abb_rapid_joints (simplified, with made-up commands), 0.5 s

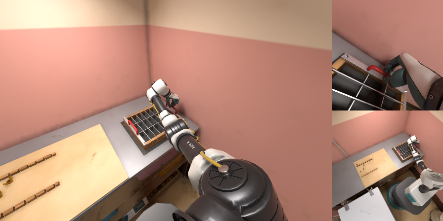R joints 50 28 49 -19 -92 74, 521 -598 102, -2 -1 -100, -12 -99 1, 7, tips 15 35 124, 24 57 126, 7 57 126, -10 43 56, -22 42 51. Torso joints 358. Base. Head -45 38. Camera 68 -67 629, 53 -56 -64, -71 -70 2
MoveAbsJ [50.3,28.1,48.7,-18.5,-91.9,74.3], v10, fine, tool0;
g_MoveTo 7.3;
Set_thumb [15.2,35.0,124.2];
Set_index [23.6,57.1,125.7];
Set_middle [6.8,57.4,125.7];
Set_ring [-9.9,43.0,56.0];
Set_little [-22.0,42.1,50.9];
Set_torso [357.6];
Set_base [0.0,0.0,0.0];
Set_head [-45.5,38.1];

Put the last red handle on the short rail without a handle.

MoveAbsJ [50.6,27.6,48.1,-19.0,-91.7,74.6], v10, fine, tool0;
g_MoveTo 0.0;
Set_thumb [16.9,52.0,118.3];
Set_index [21.3,47.2,121.7];
Set_middle [5.9,48.5,121.7];
Set_ring [-10.0,43.2,56.0];
Set_little [-21.6,42.1,50.8];
Set_base [-0.2,0.0,0.0];
